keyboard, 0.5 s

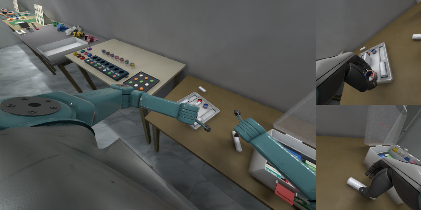R 440 527 222, 6 95 30, 98 0 -20, 40, tips 16 19 124, 21 75 126, 4 75 125. L 189 499 315, 10 99 4, -46 9 -88, 30, tips 15 -25 124, 21 -70 125, 4 -70 125. Base. Camera 592, 0 77 64, 100 0 0

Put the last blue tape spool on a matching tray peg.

R> f4 s1 L> a19 f27 w86 i1 q7 l2 x15
